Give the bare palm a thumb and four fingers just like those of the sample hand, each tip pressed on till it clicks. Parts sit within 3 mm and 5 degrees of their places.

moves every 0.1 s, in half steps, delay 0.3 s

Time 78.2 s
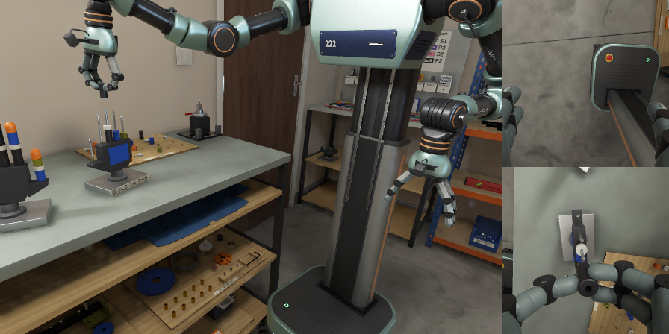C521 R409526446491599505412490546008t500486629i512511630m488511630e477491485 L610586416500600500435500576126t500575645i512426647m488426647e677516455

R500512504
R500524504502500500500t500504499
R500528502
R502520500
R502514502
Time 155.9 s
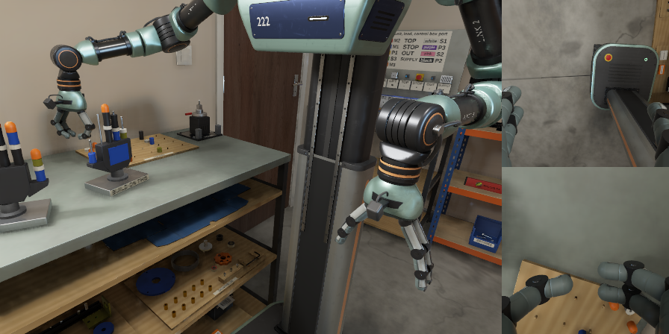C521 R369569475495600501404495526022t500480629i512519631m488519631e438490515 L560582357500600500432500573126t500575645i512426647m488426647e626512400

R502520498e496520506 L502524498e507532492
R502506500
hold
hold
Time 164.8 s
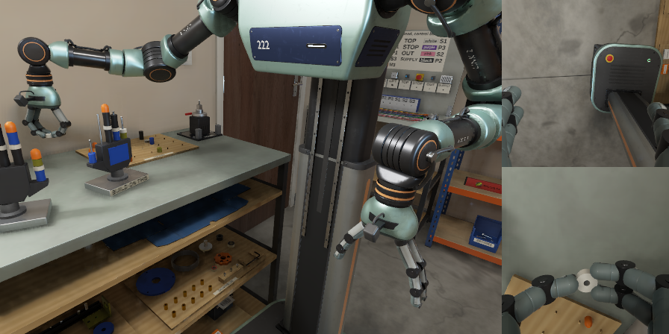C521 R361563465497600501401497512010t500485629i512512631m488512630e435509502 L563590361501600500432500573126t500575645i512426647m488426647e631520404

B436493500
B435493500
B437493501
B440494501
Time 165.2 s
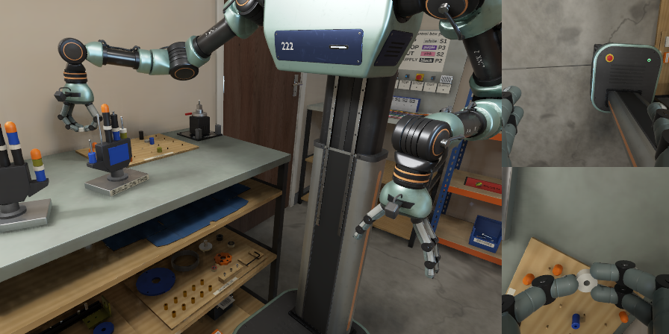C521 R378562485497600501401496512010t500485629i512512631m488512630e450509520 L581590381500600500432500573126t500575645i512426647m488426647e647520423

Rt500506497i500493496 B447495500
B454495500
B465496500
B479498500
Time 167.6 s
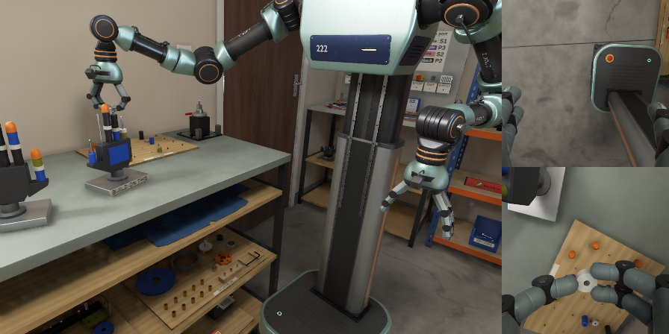C521 R394544478495600501402494518010t500485629i512512631m488512630e465510511 L604590407501600500432501573126t500575645i512426647m488426647e670520450

R507454404500506504500
R518464405501506502500
R527476405499506503500
R531492412500506504500
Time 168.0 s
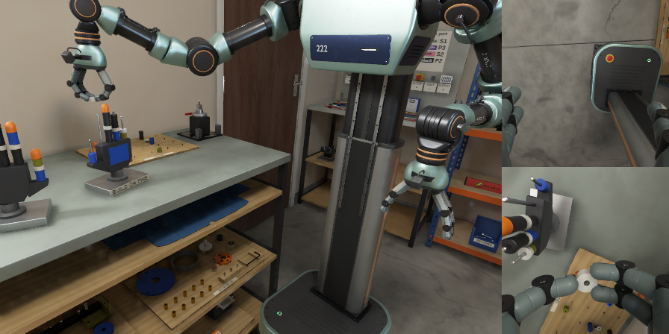C521 R393534458493600502403493522010t500485629i512512631m488512630e463502492 L604590407500600500432501573126t500575645i512426647m488426647e670520450

R531504425
R528508441
R524508456498502501500
R515504477
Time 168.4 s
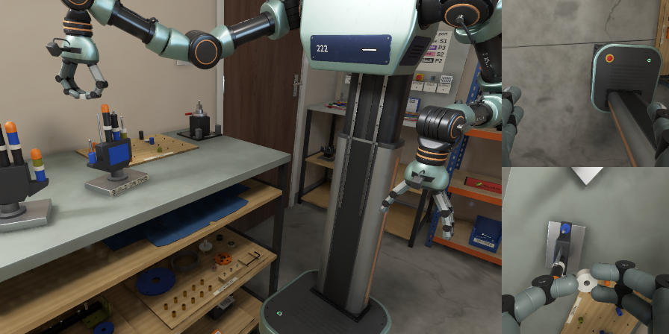C521 R399532439491600503404491526010t500485629i512512631m488512630e467499479 L604590407500600500432500573126t500575645i512426647m488426647e670520450

R505502493
hold
hold
hold
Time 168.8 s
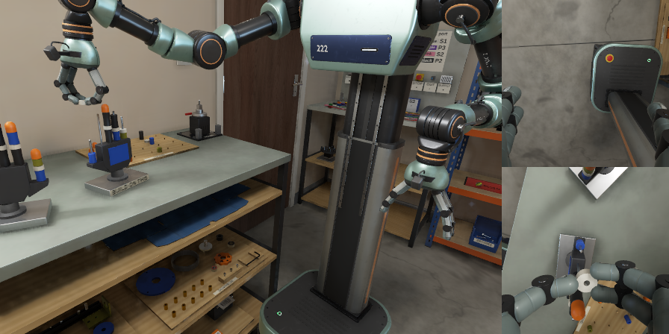C521 R402533433491600502404491527010t500485629i512512631m488512630e469499475 L604590407500600500432500573126t500575645i512426647m488426647e670520450

hold
R504498503
R503498505
hold
hold
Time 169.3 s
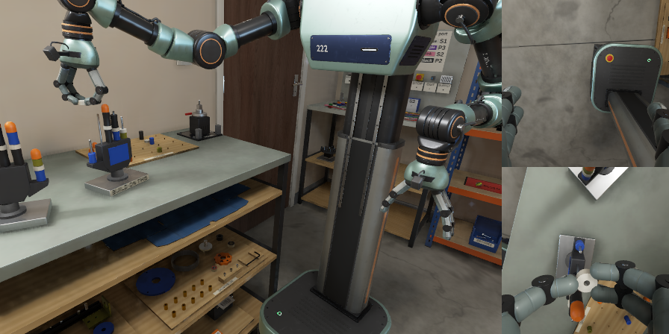C521 R401533433491600502404491527010t500485629i512512631m488512630e469499475 L604590407500600500432500573126t500575645i512426647m488426647e670520450

hold
R503522501
R504548503
R504560503502500499500
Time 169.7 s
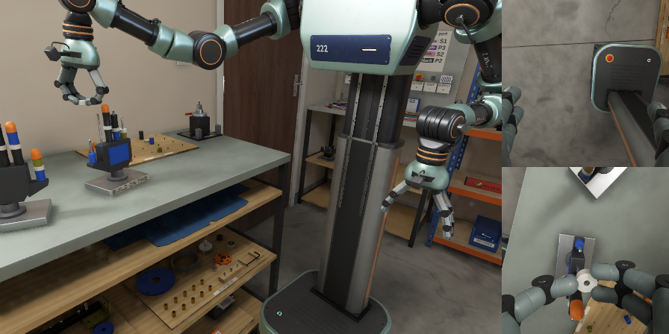C521 R401533434491600502404491527010t500485629i512512631m488512630e469499475 L604590407500600500432500573126t500575645i512426647m488426647e670520450

R502558504
R501560502
R504556503
R503540501t500506498i500492495
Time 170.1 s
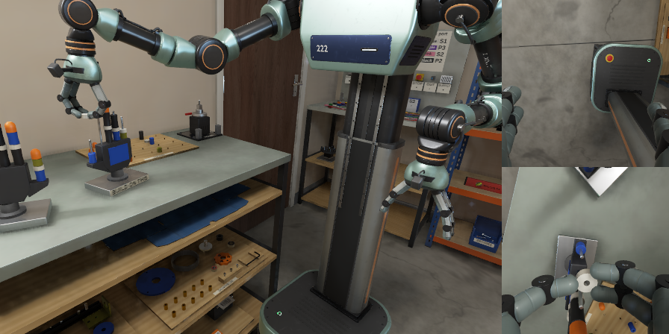C521 R402545434492600503404491527010t500485629i512512631m488512630e471503476 L604590407500600500432500573126t500575645i512426647m488426647e670520450

R503524501
R501514502
R501510502
R501508502
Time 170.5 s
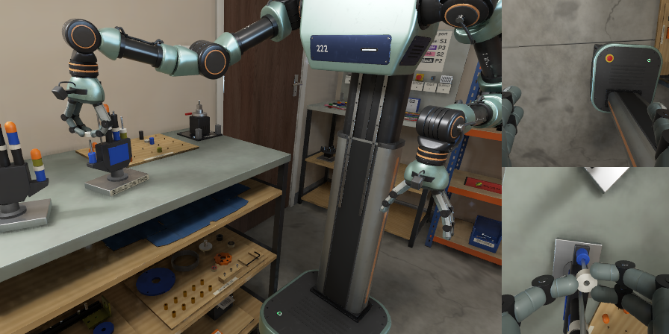C521 R402554434492600503404491527010t500485629i512512631m488512630e472506477 L604590407500600500432500573126t500575645i512426647m488426647e670520450

R503506501
R503504501
hold
hold
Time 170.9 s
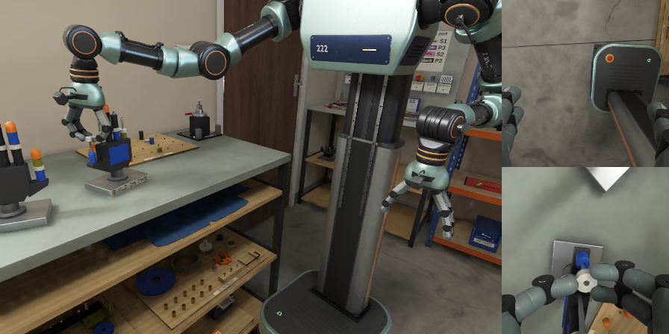C521 R402556434491600503404491527009t500485629i512512630m488512630e472506477 L604590407500600500432500573126t500575645i512426647m488426647e670520450

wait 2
R502514504
R502530504
R501534502
R503526501
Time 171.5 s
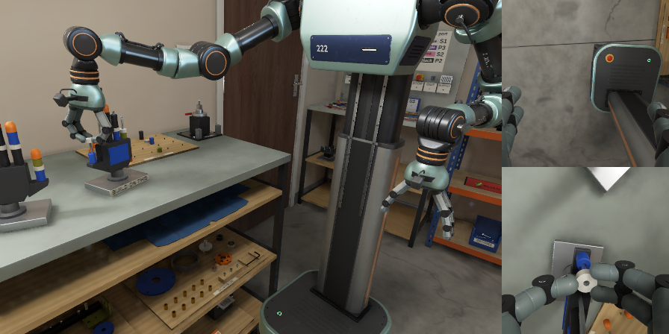C521 R402557434491600503404491527009t500485629i512512630m488512630e472506477 L604590407500600500432500573126t500575645i512426647m488426647e670520450

R503514501
hold
R501498502
hold
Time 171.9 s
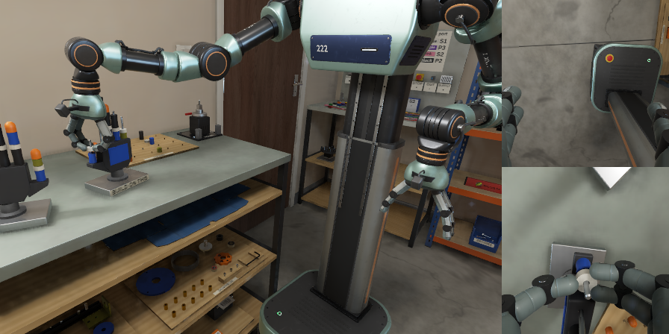C521 R402563434492600503404491527009t500485629i512512630m488512630e472507477 L604590407500600500432500573126t500575645i512426647m488426647e670520450

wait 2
Rt500504498i500495497m500496498
Rt500501499i500498499m500498499
Rt500499500i500501500m500501500
Rt500498500i500502500m500502500
Rt500497500i500504500m500504500
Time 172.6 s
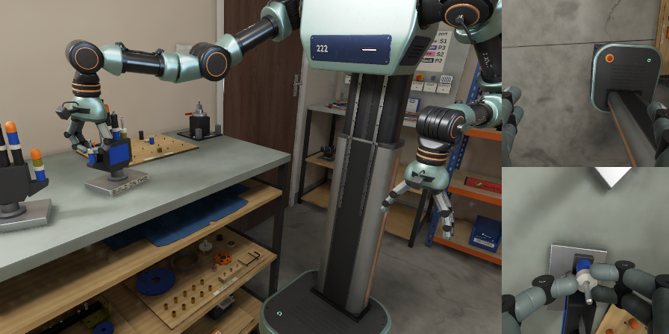C521 R402564434491600503404491527010t500485629i512512630m488512630e472507477 L604590407500600500432500573126t500575645i512426647m488426647e670520450

Rt500496500i500505500m500505500
Ri500505500m500505500
hold
hold
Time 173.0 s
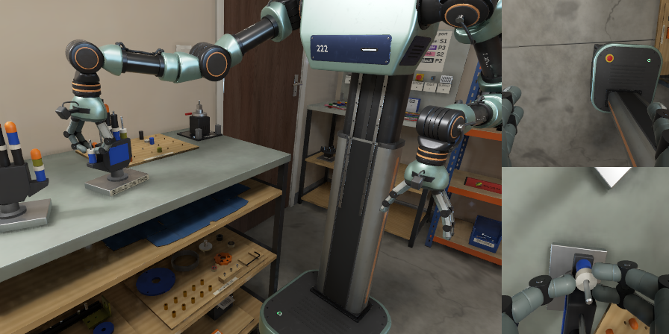C521 R402564434491600503404491527015t500482629i512515631m488514630e473507477 L604590407500600500432500573126t500575645i512426647m488426647e670520450

Rm500501500
R503492501
R501466502
R496436502
R481414507500506500500t500501500
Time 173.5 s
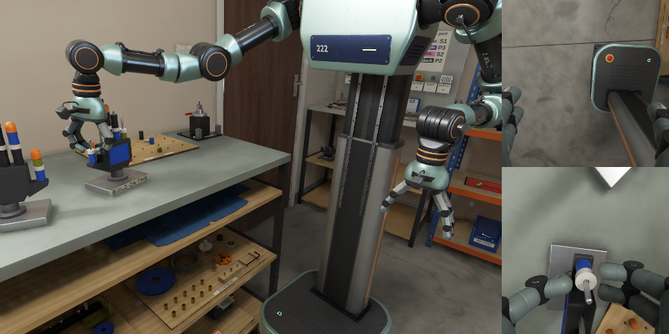C521 R402564434491600503404491527022t500479629i512519631m488519631e472507477 L604590407500600500432500573126t500575645i512426647m488426647e670520450

R465406516500512500500
R454414533500518500500
R452428547499524498500
R463456567499526498500
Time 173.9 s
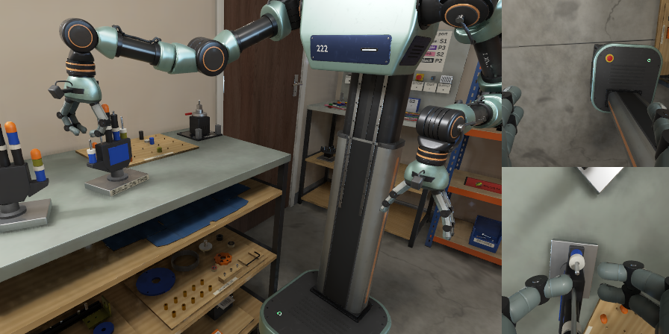C521 R398548435491600503405491531022t500480629i512519631m488519631e469500476 L604590407500600500432500573126t500575645i512426647m488426647e670520450

R475476583497526499500
R493504596497526499500
R509522604499526498500
R522538603499524498500
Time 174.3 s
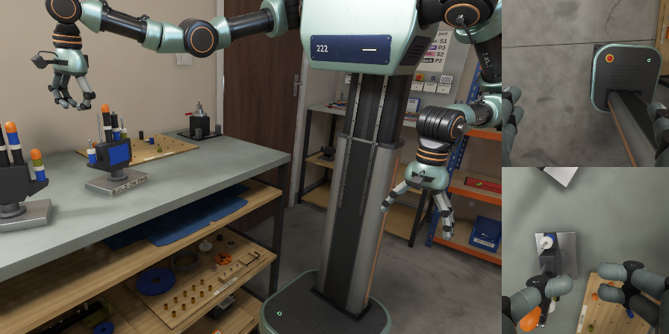C521 R389538448493600504412492547021t500480629i512519631m488519631e463493482 L604590407500600500432500573126t500575645i512426647m488426647e670520450

R532546601500522500500
R540550594500518500500
R544552590499516498500
R547556586499516498500
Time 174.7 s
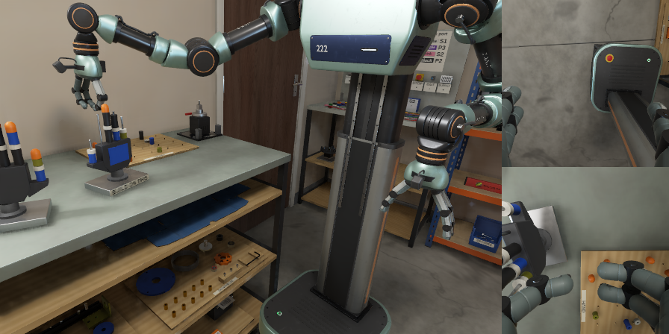C521 R392544467494600504421493561021t500480629i512519631m488519631e464504496 L604590407500600500432500573126t500575645i512426647m488426647e670520450

R550558587499514498500
R551558584499512498500
R552558583499512498500
R550556580499512498500
